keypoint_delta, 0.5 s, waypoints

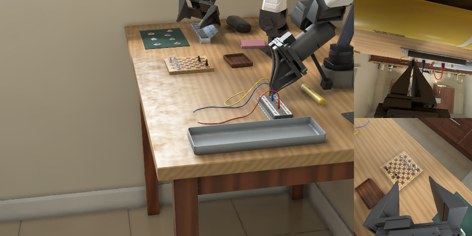R 22 422 1772, -43 68 -59, -89 -19 42, 75. L 219 504 1367, -80 58 -13, 14 -3 -99, 7. Camera 1336, -2 38 92, 100 4 0

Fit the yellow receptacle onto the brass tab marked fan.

R500500500 L499503498501503510503501496
